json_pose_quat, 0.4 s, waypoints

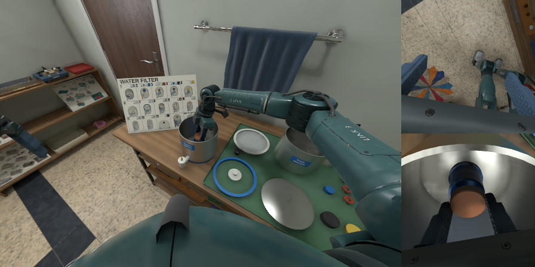R 557 -70 109, -2 20 -98, -99 -17 -1, 48. L 351 398 304, 1 0 -100, 18 -98 0, 110. Base. Head -8 45. Camera 110 -11 563, 70 -10 -70, -14 -99 0
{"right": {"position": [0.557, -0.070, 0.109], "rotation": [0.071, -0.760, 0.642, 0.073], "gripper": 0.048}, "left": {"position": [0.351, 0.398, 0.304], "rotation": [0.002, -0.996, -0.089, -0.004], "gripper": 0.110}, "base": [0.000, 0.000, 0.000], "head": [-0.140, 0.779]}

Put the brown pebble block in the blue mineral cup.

{"right": {"position": [0.559, -0.068, 0.105], "rotation": [0.071, -0.759, 0.643, 0.073], "gripper": 0.038}, "head": [-0.139, 0.780]}
